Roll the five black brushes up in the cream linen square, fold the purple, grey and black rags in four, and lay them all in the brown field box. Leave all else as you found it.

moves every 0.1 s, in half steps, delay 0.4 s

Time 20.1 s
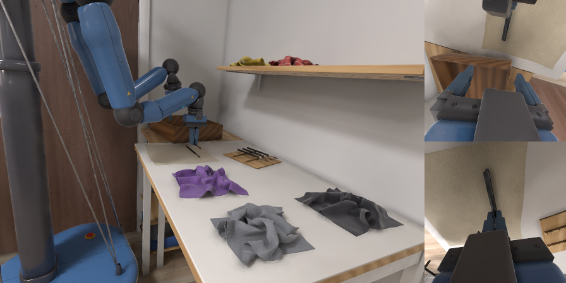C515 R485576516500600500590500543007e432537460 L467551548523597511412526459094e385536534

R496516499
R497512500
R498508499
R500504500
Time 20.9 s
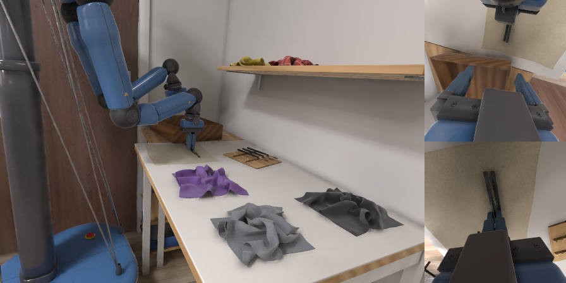C515 R483582516500600500590500543007e430538458 L467551548523597511412526459094e385536534

hold
R500500500
hold
hold
hold
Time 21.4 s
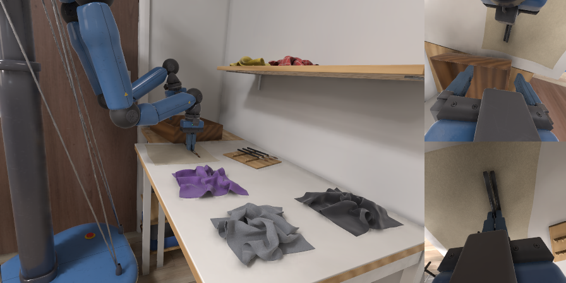C515 R483582516500600500591500542007e430538458 L467551548523597511412526459094e385536534

hold
hold
hold
hold
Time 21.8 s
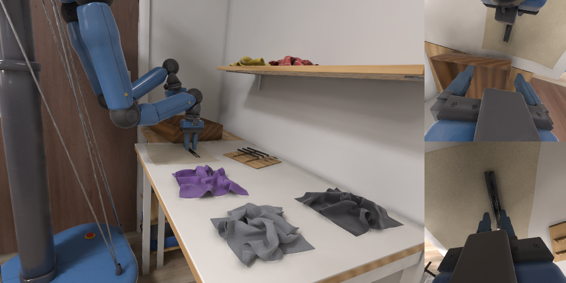C515 R483583516500600500591500542024e430538458 L467551548523597511412526459094e385536534

R500494500
R500488500
R503482500500498500500
R506478499
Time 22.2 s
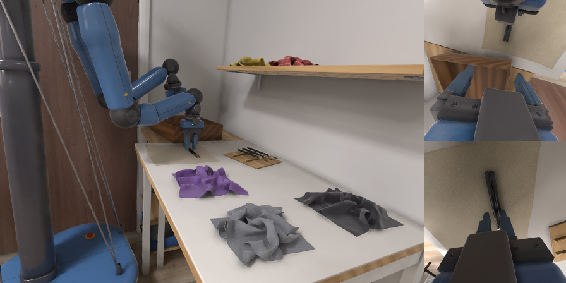C515 R483583516500600500591500542024e430538458 L467551548523597511412526459094e385536534

R506476499
R506478499
R509486501
R514494500501498498500
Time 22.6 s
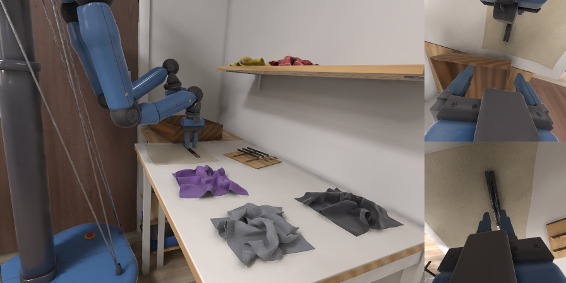C515 R483580516500600500590500543024e430538459 L467551548523597511412526459094e385536534

R528498498501496498500
R543500494501494498500
R561500494502494497500
R575500491503492495500
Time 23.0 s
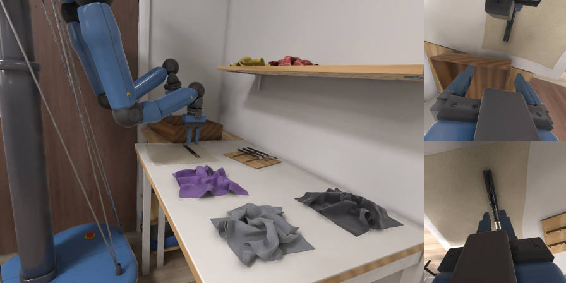C515 R485576516500600500590500543024e432537460 L467551548523597511412526459094e385536534

R586498492503490495500
R595500491503490495500
R599500489503488495500
R601500488503488492500
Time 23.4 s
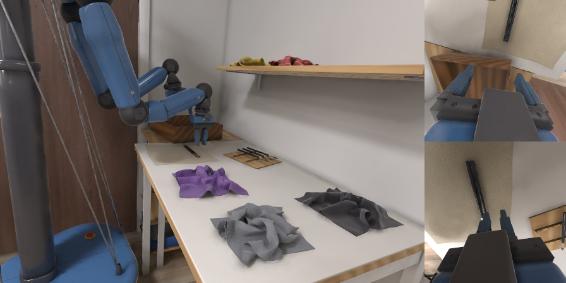C515 R496576515502600502588498547024e436536462 L467551548523597511412526459094e385536534

R602498491503488492500
R599498492503488492500
R595498491505490493500
R586498492503492495500
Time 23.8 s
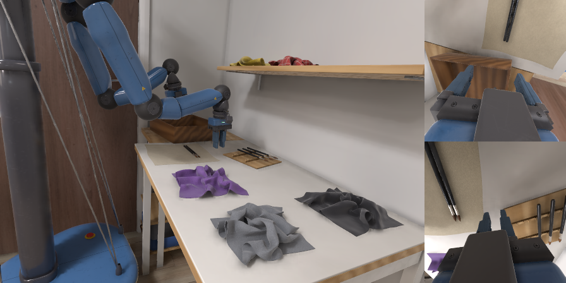C515 R517576513505600505583494555024e448531465 L467551548523597511412526459094e385536534

R573498493503492495500
R559500496502492494500
R541500497
R526500498501498498500
